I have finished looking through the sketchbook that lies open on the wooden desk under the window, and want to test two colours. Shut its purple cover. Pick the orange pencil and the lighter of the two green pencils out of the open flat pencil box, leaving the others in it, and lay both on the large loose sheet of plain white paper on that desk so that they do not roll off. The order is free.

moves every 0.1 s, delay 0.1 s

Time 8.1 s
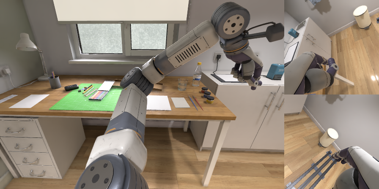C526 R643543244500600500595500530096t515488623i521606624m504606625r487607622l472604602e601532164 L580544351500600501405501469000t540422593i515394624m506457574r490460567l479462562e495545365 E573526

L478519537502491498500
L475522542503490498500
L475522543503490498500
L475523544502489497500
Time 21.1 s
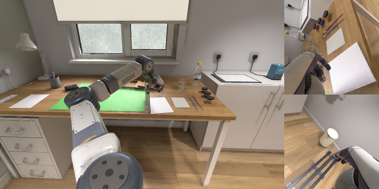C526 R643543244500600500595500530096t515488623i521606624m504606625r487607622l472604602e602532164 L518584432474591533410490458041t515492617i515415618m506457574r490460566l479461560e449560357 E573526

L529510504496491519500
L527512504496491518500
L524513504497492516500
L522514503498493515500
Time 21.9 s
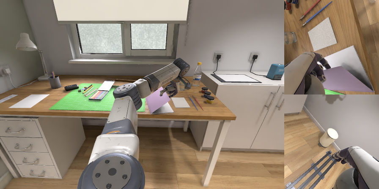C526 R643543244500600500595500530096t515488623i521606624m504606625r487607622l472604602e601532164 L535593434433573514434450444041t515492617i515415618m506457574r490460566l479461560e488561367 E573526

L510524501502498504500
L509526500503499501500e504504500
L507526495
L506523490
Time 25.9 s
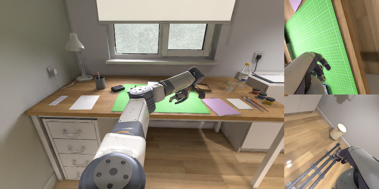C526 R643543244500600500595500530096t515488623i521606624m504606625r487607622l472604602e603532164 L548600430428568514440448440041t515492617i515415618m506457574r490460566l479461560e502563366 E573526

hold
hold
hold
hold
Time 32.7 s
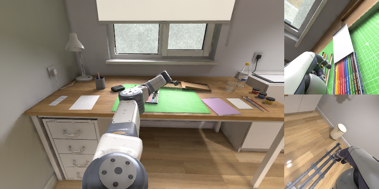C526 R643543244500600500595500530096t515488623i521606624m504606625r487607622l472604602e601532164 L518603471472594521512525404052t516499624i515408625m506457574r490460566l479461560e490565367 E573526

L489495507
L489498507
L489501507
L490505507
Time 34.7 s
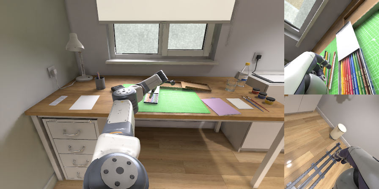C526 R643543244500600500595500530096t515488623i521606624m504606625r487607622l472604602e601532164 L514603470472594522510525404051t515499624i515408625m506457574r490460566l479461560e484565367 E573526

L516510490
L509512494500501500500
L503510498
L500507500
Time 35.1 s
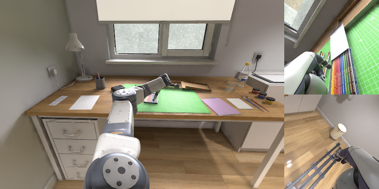C526 R643543244500600500595500530096t515488623i521606624m504606625r487607622l472604602e601532164 L519607467473594523508526404051t515499624i515408625m506457574r490460566l479461560e483566366 E573526

L500503501
L500502502
L501501503
L501501503
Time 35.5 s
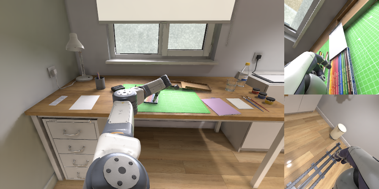C526 R643543244500600500595500530096t515488623i521606624m504606625r487607622l472604602e601532164 L519608467473594522508525404051t515499624i515408625m506457574r490460566l479461560e483566366 E573526

L501500504
L500500504
L501500504
L500501503
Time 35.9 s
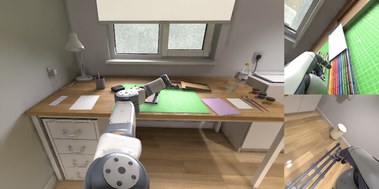C526 R643543244500600500595500530096t515488623i521606624m504606625r487607622l472604602e601532164 L520608469473594522508525404053t515500624i515408625m506457574r490460566l479461560e485567367 E573526

hold
L500500501
Lt501498500
Lt501497500
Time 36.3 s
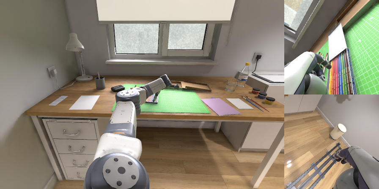C526 R643543244500600500595500530096t515488623i521606624m504606625r487607622l472604602e602532164 L520608469473594522508525404053t515500624i515408625m506457574r490460566l479461560e487567367 E573526

hold
hold
hold
hold
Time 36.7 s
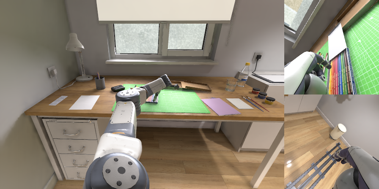C526 R643543244500600500595500530096t515488623i521606624m504606625r487607622l472604602e602532164 L520608469473594522508525404051t515499624i515408625m506457574r490460566l479461560e487567367 E573526

hold
hold
Lt501499501
hold
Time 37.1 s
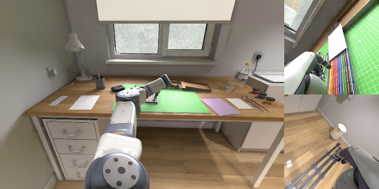C526 R643543244500600500595500530096t515488623i521606624m504606625r487607622l472604602e601532164 L520608469473594522508525404051t515499624i515408625m506457574r490460566l479461560e487567367 E573526

hold
hold
Lt500499500
hold
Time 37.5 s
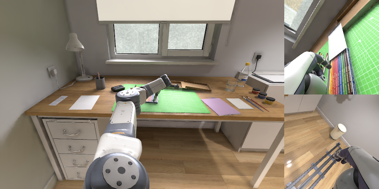C526 R643543244500600500595500530096t515488623i521606624m504606625r487607622l472604602e602532164 L520608469473594522508525404051t515498625i515408625m506457574r490460566l479461560e487567367 E573526

hold
hold
hold
L500500501
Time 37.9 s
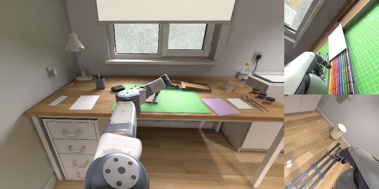C526 R643543244500600500595500530096t515488623i521606624m504606625r487607622l472604602e601532164 L520608469473594522508525404051t515498625i515408625m506457574r490460566l479461560e487567367 E573526

L500498502t500500499
L500495503
L500492504
L499490504
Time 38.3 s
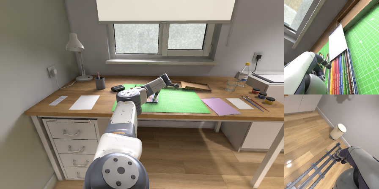C526 R643543244500600500595500530096t515488623i521606624m504606625r487607622l472604602e601532164 L520607470473594522508525404052t515499624i515408625m506457574r490460566l479461560e487567367 E573526

L497489505
L495489506t500498500
L493491507t501498501
L491493507
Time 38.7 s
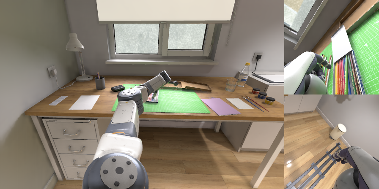C526 R643543244500600500595500530096t515488623i521606624m504606625r487607622l472604602e602532164 L518603472473594522508525404052t515499624i515408625m506457574r490460566l479461560e489566367 E573526

L489496508
L488499508
L489503507t500498500
L491506506
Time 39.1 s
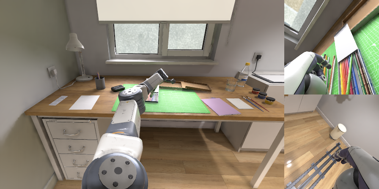C526 R643543244500600500595500530096t515488623i521606624m504606625r487607622l472604602e602532164 L514602475473594522508525404052t515499624i515408625m506457574r490460566l479461560e490565367 E573526

L492509506
L495511505
L497511503
L499506499500500500500
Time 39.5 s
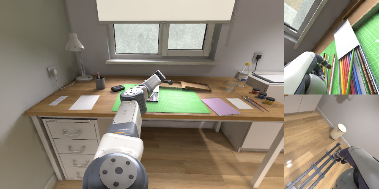C526 R643543244500600500595500530096t515488623i521606624m504606625r487607622l472604602e602532164 L512605477473594522508525404051t515499624i515408625m506457574r490460566l479461560e492566367 E573526

L498499494
L498491490t500501500
L498486490
L499489493
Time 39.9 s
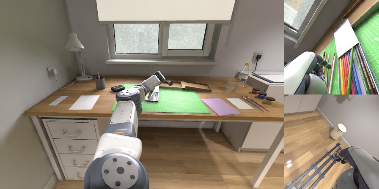C526 R643543244500600500595500530096t515488623i521606624m504606625r487607622l472604602e602532164 L511604474473594522508525404051t515498624i515408625m506457574r490460566l479461560e487566367 E573526

hold
hold
hold
hold
L500501500501495494500t501495497i500508492
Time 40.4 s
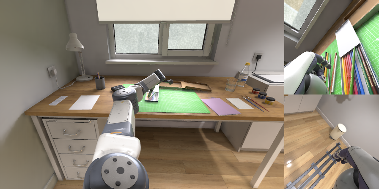C526 R643543244500600500595500530096t515488623i521606624m504606625r487607622l472604602e601532164 L511602473473594522508525404051t515498624i515408625m506457574r490460566l479461560e484565366 E573526

L501502501502489489500t501490491i501512485
L502504501503486486500t501487483i501512484
L503504501504486485500i501510490
L503504501504486485500t500491491i501510496
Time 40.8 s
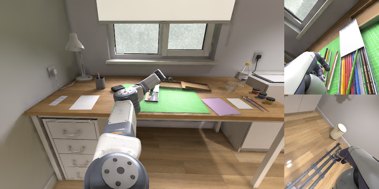C526 R643543244500600500595500530096t515488623i521606624m504606625r487607622l472604602e601532164 L512603473483596522525526407031t517486612i516422610m506457574r490460566l479461560e485565367 E573526

L503504501503486485500t500490497i501509499
L503504501503486485500t501489499
L503504500503486485500t501491499i501505500
L502504500504486485500t500503499i500502499e500498501
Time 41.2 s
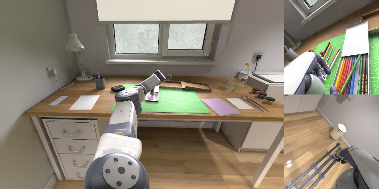C526 R643543244500600500595500530096t515488623i521606624m504606625r487607622l472604602e601532164 L514605474498597525547523414015t517474607i517432608m506457574r490460566l479461560e487566367 E573526

L502504501504486485500t500499498i501508497m500500498r500500498l500500498
L502504501503486486500t500501500i500502500m500499500r499500500l500500499
L502506501503486486500t500498501m500500501l500500501
L503506501503486485500t500498501m500500501r500500501l500500501
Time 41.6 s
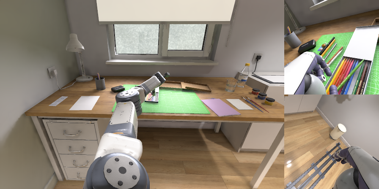C526 R643544244500600500595500530096t515488623i521606624m504606625r487607622l472604602e602533164 L515607475512594531566516426012t517473606i518437607m506456573r490460566l479461559e487567367 E573526

L503507502503486485500t501495498i501505498m500500499r500500499l500500499
L503509502503486485500t501498500i500499500m500500501r501500500l501500500
L503513503503487487500m500500501
L502517503502491491500t500501501m500500501r500500501l500500501
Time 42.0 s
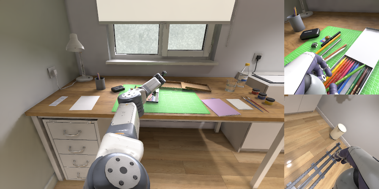C526 R643544244500600500595500530096t515488623i521606624m504606625r487607622l472604602e602533164 L517610476524589538580504440008t518470606i518437607m506457574r490460566l479461559e489568366 E573526

L501518504501496496500i500499501
L500512502
L500505501
hold
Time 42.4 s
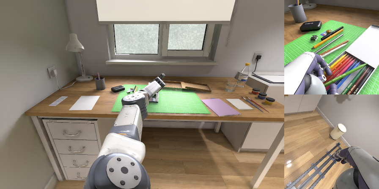C526 R643544244500600500595500530096t515488623i521606624m504606625r487607622l472604602e602532164 L517616477527587541584500445010t518471606i518435608m506457575r490460566l478461560e493571366 E573526

hold
L500500500
Lt499495500i500505500
hold
Lt500496500i500505500
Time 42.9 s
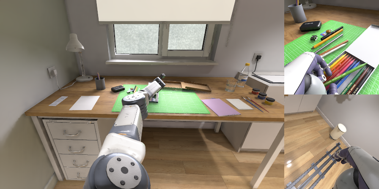C526 R643544244500600500595500530096t515488623i521606624m504606625r487607622l472604602e602532164 L517616477527587541584500445006t517468606i518437608m506457575r490460566l478461560e493571366 E573526

Li501505500
Li501505500
Lt500498500i501505500
Lt500497500i500505500
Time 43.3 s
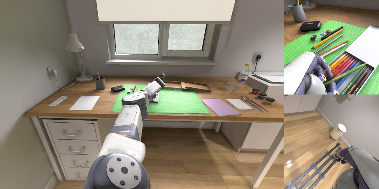C526 R643544244500600500595500530096t515488623i521606624m504606625r487607622l472604602e602532164 L517616477527587541584500445000t518466606i519444608m506457575r490460566l478461560e493571366 E573526

Lt500497500i500505499
Lt500501500i500501500
Lt500499498i500503498m500500499r500500499l501500499
Lt501496497i501505497m500500497r500500497l501500497
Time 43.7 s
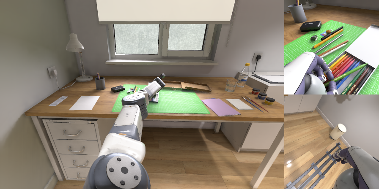C526 R643544244500600500595500530096t515488623i521606624m504606625r487607622l472604602e602533164 L517616477527587541584500445000t517465607i519446609m506457574r490460566l478461560e493571366 E573526

Lt501495497i501505496m500500497
Lt501494498i501506497m500500497r500500497l501500497
Lm500500497r500500497l501500497
Lt501494497m500500497r500500497
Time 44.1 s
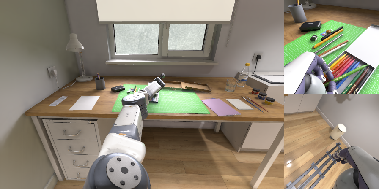C526 R643544244500600500595500530096t515488623i521606624m504606625r487607622l472604602e602533164 L517616477527587541584500445000t517465607i519447608m506457571r490460563l479461556e493571366 E573526

Lm500500497r500500497l500500498
Lm500500497r500500497l500500498
hold
Lm500500497r500499498l500499498
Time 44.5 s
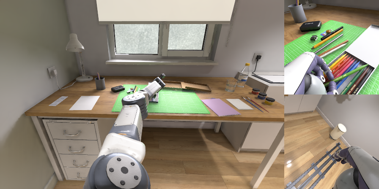C526 R643544244500600500595500530096t515488623i521606624m504606625r487607622l472604602e602533164 L517616477527587541584500445000t517465607i519447608m507456567r490460559l479461554e493571366 E573526

hold
hold
L500493498m500499498r499499499l500499499
L499485496
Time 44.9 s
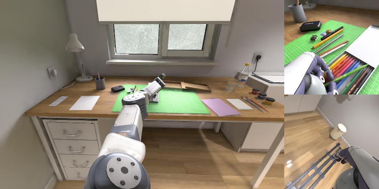C526 R643544244500600500595500530096t515488623i521606624m504606625r487607622l472604602e602532164 L517616477527587541584500445000t517465607i519447608m507456564r490459558l479460552e493571366 E573526

L496476494
L490474492500499500500r500499499l500499499
L479480492500497500500
L467489492500495500500
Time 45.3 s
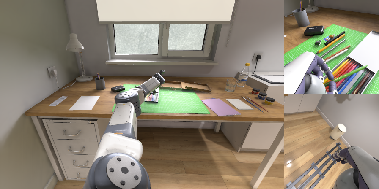C526 R643544244500600500595500530096t515488623i521606624m504606625r487607622l472604602e602533164 L515607474526587541584500446000t517465607i519447609m507455563r490458557l478459551e486568366 E573526

L454496492500494500500
L446499491500493500500
L442500490500492500500e457482492
L442500489500492499500e460483490
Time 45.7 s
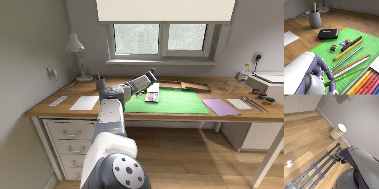C526 R643544244500600500595500530096t515488623i521606624m504606625r487607622l472604602e602532164 L497605471522587544588501453000t517465607i519447609m507455563r490458556l478458551e471563365 E573526

L442501489499492499500e464485489
L441500490499492500500
L441501490499492500500
L441501490500492500500
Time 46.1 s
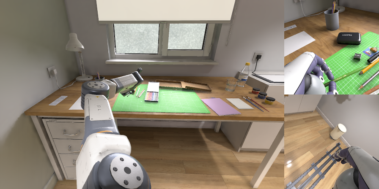C526 R643543244500600500595500530096t515488623i521606624m504606625r487607622l472604602e602532164 L474605467518587546593500463000t517465607i519447609m507455563r490458556l478458551e457555360 E573526

L442500490500492500500
L441500490500492500500
L441500490499492500500
L441500490499492500500
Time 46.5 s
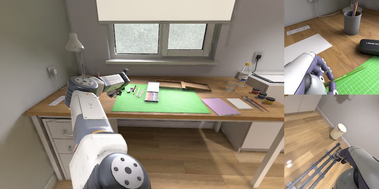C526 R643543244500600500595500530096t515488623i521606624m504606625r487607622l472604602e602532164 L448605463513587548597500475000t517465607i519447609m507455563r490458556l478458551e445549354 E573526

L442500490500492500500
L441501490500492501500
L441500490500491501500
L442500490500492500500
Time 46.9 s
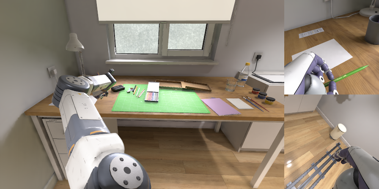C526 R643543244500600500595500530096t515488623i521606624m504606625r487607622l472604602e602532164 L428605459508587548599500484000t517465607i519447609m507455563r490458556l478458551e441547351 E573526

L444501491500492500500
L447503491500493500500
L456508493500494500500
L466513494500495500500
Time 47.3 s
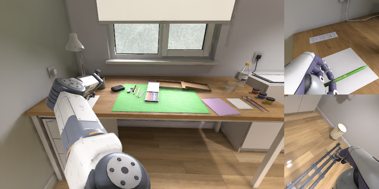C526 R643543244500600500595500530096t515488623i521606624m504606625r487607622l472604602e602532164 L407606456503587549600500494000t517465607i519447609m507455563r490458556l478458551e438549349 E573526

L480521497
L489525499
L496524500
L499517501
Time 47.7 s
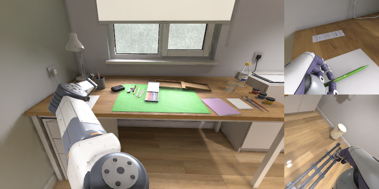C526 R643543244500600500595500530096t515488623i521606624m504606625r487607622l472604602e601532164 L399614454502587549600500497000t517465607i519447609m507455563r490458556l478458551e438554349 E573526

L500508500
hold
hold
L500500500
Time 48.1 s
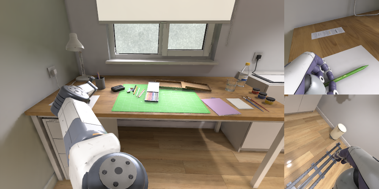C526 R643543244500600500595500530096t515488623i521606624m504606625r487607622l472604602e601532164 L399617454502587549600500497000t517465607i519447609m507455563r490458556l478458551e439557350 E573526

hold
Lt500497498i500503498
Lt499500500i500501500
Lt500502500i500498500
Lt500505500i499495500
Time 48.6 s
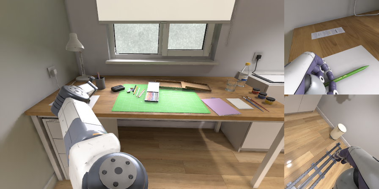C526 R643543244500600500595500530096t515488623i521606624m504606625r487607622l472604602e601532164 L399617455502587549600500497000t517465607i519447609m507455563r490458556l478458551e439557350 E573526

Lt500510500i498487499m500501503r500501502l500501501
Lt499518503i498478499m500500506r500503503l501502505
Lt499517511i497472513m500500506r500501506l500501504
Lt499521516i498474517m500500506r500500504l501502504
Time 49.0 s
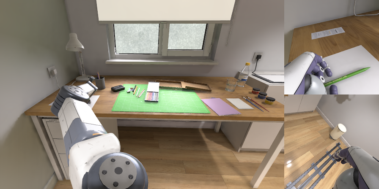C526 R643543244500600500595500530096t515488623i521606624m504606625r487607622l472604602e601532164 L399617455502587549600500497016t517476607i517434608m507456566r490459558l478460552e439557350 E573526

Lt501516513m500501505r500501503l501501504
L500507502499500500500t497512507i499483507m500501504r500500502l501501504
L499511503t499507502i498486502r500500502
Li498488500r500500502
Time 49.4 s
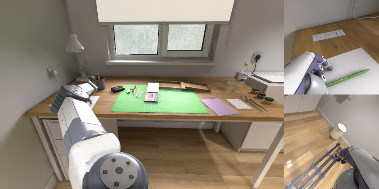C526 R643543244500600500595500530096t515488623i521606624m504606625r487607622l472604602e601532165 L398615455500587550600501497045t518496624i517414626m507457573r490460563l479461558e438556351 E573526

Lt497503499i497491498r500500502
Lt496495499i498498499
Lt495489500i498505500m500500498r500499499l500499499
Lt496484500i499512501m500500497r500500497l501500497
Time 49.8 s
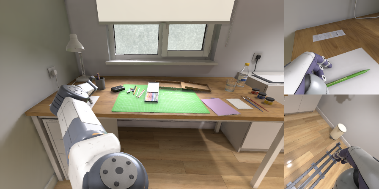C526 R643543244500600500595500530096t515488623i521606624m504606625r487607622l472604602e601532165 L398615455500587550600501497052t520498624i517405626m507457574r490460565l479461559e438556351 E573526

Lt496486500i499511501m500500497r500500497l501500497
Lm500500497r500500497l501500497
L502508502t495493500i498508501m500500497r500500497
L502502501t495496499i498506500m500500497l500500498
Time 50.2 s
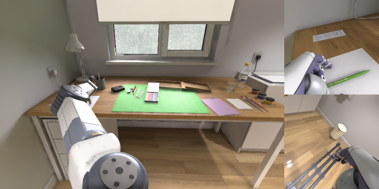C526 R643543244500600500595500530096t515488623i521606624m504606625r487607622l472604602e601532165 L398615455500587550600501498043t521490624i517407626m507457570r490460562l479461556e438556351 E573526

L502492500m500500497r500500497l500500498
L503479497499501499500i499505500m500500497l500500498
L509471498500505500500t498510500i499496499m500500506r499498505l499499504
L520473501501510502500t499513501m500500506
